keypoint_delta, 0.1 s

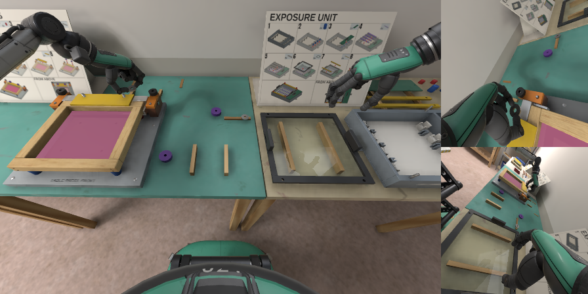R 338 282 337, 0 100 0, -96 0 26, 63, tips 15 8 124, 24 86 126, 6 86 126, -10 40 66, -21 39 59. L -294 333 467, -1 100 0, -69 0 -72, 11, tips 18 -28 107, 18 -64 108, 6 -44 65, -10 -42 57, -22 -41 52. Base. Head 0 46. Camera 441, 0 82 57, 100 0 0

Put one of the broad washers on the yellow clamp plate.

R500500500505501499496501501t500500500i500500500m500500500r500500500l500500500 L463501503508500508494500491t500498498i500504498m500500500r500500500l500500500 B500500500
